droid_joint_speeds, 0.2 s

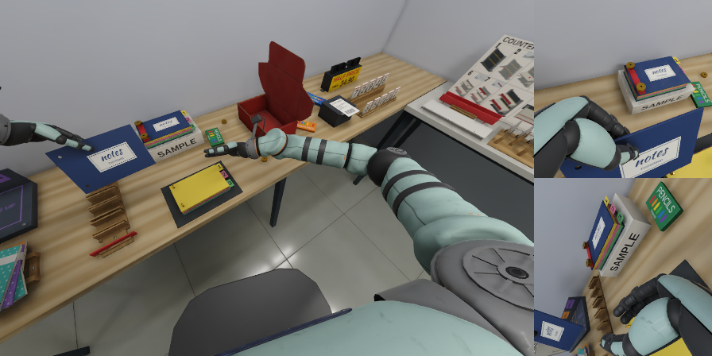R joints 61 42 -64 87 -48 26 -128, 529 40 148, -21 95 22, 64 31 -71, 23, tips 13 22 105, 17 57 106, 4 58 105. L joints 42 58 -1 100 113 -114 109, 528 299 227, -10 -70 -71, -81 -35 47, 0, tips 13 -34 104, 17 -45 105, 4 -45 104. Torso joints 231. Base. Camera 141 -19 544, 54 -17 -82, -25 -97 4

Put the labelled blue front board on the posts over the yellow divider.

[0.00, 0.00, 0.00, 0.00, 0.00, 0.00, 0.00, 0.72, 0.000, 0.000, 0.000, 0.000, 0.000, 0.000, 0.000, 0.000, 0.000, 0.38, -0.11, -0.65, -0.03, 0.37, -0.09, 0.86, 1.00, 0.000, 0.000, 0.000, 0.000, 0.000, 0.000, 0.000, 0.000, 0.000, -0.001, 0.000, 0.000, 0.00]
